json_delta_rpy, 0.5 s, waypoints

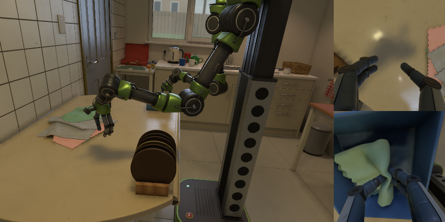R 381 -408 829, 8 0 -100, -100 -4 -8, 0, tips 0 -13 144, 12 2 147, -12 4 147. L 618 299 903, 0 0 -100, 77 -64 0, 50, tips 0 34 145, 12 -33 147, -12 -33 147. Base. Camera 305 1119 1342, 3 -93 -36, -100 -6 6

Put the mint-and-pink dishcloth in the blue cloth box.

{"right": {"position": {"x": -8.2, "y": 0.2, "z": -16.8}, "rotation": {"roll": -0.1, "pitch": 3.1, "yaw": 0.1}, "thumb": {"thumb_x": 0.0, "thumb_y": 24.2, "thumb_z": -12.6}, "index": {"index_x": 0.0, "index_y": -21.9, "index_z": -12.5}, "middle": {"middle_x": 0.0, "middle_y": -20.0, "middle_z": -11.0}}, "left": {"position": {"x": 0.1, "y": 0.4, "z": -0.2}, "rotation": {"roll": -0.2, "pitch": -0.1, "yaw": 0.1}, "grip": 0.40, "thumb": {"thumb_x": 0.0, "thumb_y": -0.2, "thumb_z": 0.3}, "index": {"index_x": 0.0, "index_y": -0.3, "index_z": 0.0}, "middle": {"middle_x": 0.0, "middle_y": -0.8, "middle_z": 0.6}}, "base": {"forward": -0.4, "left": 0.0, "turn_left": 0.0}}
